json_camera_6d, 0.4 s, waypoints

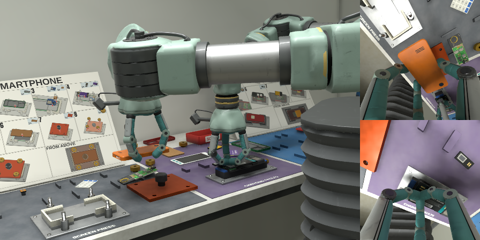R 124 114 1112, 5 98 20, 84 -15 52, 0, tips 0 -5 132, 5 3 132, -5 4 132. L -84 72 989, 5 98 20, -53 -15 83, 55, tips 0 47 148, 23 -20 146, -21 -20 147. Base. Camera 379, -5 -98 -20
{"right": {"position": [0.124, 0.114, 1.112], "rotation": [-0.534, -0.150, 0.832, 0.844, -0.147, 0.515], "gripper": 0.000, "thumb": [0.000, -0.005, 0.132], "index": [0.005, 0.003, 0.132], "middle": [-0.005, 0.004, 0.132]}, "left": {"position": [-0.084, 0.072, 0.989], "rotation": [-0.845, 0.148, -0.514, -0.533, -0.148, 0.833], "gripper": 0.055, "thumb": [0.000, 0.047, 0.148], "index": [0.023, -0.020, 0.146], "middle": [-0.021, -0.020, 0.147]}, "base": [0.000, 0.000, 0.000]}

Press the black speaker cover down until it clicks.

{"right": {"position": [0.128, 0.087, 1.110], "rotation": [-0.534, -0.148, 0.832, 0.844, -0.147, 0.516], "gripper": 0.000, "thumb": [0.000, -0.006, 0.129], "index": [0.000, 0.000, 0.124], "middle": [-0.001, 0.000, 0.124]}, "left": {"position": [-0.058, 0.071, 1.002], "rotation": [-0.845, 0.156, -0.512, -0.533, -0.151, 0.833], "gripper": 0.041, "thumb": [0.000, 0.013, 0.139], "index": [0.013, 0.003, 0.139], "middle": [-0.012, 0.004, 0.139]}, "base": [0.000, 0.000, 0.000]}
